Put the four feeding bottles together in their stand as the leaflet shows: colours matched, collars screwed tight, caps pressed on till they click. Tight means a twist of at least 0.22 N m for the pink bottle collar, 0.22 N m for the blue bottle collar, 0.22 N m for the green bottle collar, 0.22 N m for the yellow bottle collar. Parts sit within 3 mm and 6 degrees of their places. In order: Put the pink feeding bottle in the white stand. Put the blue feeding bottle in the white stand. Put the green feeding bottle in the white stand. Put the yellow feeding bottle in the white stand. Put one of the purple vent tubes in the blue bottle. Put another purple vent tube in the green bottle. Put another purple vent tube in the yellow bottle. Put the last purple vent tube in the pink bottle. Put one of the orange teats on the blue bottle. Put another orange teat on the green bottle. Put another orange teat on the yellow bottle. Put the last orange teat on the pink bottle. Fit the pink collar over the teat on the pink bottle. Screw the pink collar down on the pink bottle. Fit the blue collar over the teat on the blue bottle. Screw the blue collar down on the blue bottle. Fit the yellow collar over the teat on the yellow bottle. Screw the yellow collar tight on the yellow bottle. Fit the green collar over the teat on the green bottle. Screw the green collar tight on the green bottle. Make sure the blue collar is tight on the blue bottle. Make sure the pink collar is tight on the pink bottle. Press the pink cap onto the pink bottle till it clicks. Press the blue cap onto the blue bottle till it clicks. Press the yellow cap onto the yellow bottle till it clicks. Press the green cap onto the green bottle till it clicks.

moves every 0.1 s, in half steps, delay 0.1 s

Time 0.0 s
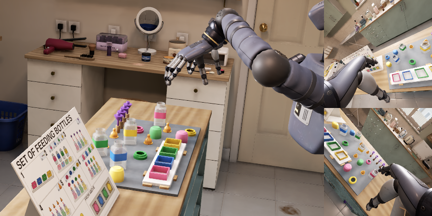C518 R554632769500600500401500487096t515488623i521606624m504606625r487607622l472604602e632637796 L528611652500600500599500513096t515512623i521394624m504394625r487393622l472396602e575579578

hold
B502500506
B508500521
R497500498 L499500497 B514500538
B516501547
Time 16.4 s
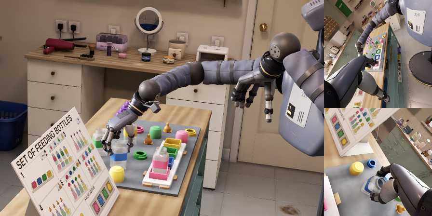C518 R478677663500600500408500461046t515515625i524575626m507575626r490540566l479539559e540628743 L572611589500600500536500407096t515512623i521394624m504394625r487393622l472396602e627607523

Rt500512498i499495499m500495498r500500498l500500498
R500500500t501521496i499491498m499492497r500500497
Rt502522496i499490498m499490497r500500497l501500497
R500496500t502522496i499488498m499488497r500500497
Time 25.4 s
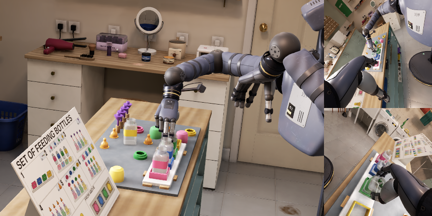C518 R520674687500600500481500402043t515517624i524575625m506575625r490543556l478541551e566624777 L572611589500600500536500407096t515512623i521394624m504394625r487393622l472396602e627607523

hold
Rt501517497i499491498m500492498
R502500501500498500500t500506499i500497499m500497499
Rt500499500i500501500m500501500
R500496500
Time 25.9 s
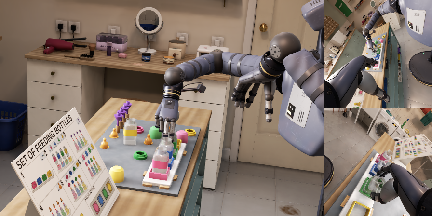C518 R521674687500600500482500402045t515516624i524576625m506576625r490543556l478541551e566624777 L572611589500600500536500407096t515512623i521394624m504394625r487393622l472396602e627607523

R500478500500502500500t500499500i500502500m500502500
R500458500t500498500i500503500m500503500
R496444502t500493500i500508500m500508500r500499502l500499501
R490444508500498500500i500508500m500508500r500498505l501497503
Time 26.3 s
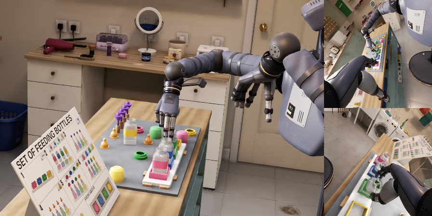C518 R520666688500600500481500402053t515512624i524580625m507580625r490543556l478541551e566622777 L572611589500600500536500407096t515512623i521394624m504394625r487393622l472396602e627607523

R471462526500494500500r500499504l501498505
R448486547500488500500r500498506
R434500560500484500500r500499505
R428506566500482500500r500499504l500500502e483502486
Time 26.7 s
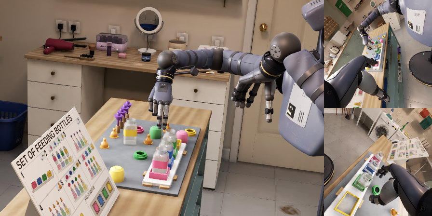C518 R510661697500600500489500401063t515508624i524585625m507586625r490540563l478539556e565621777 L572611589499600500536500407096t515512623i521394624m504394625r487393622l472396602e627607523

R426508566500482500500e479498484
R426508566502484501500r500500502l501500502e470502476 Le500498500
R427506567502484501500r500500501l501500502
R432508563501484498500
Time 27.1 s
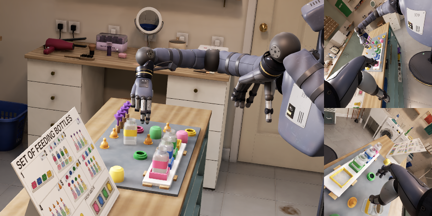C518 R494663712500600500502500400063t515508624i524585625m507586625r490540566l479539558e559622772 L572611589499600500536500407096t515512623i521394624m504394625r487393622l472396602e627607523

R446506550502486501500l500500501
R461504534502490501500
R479502517
hold
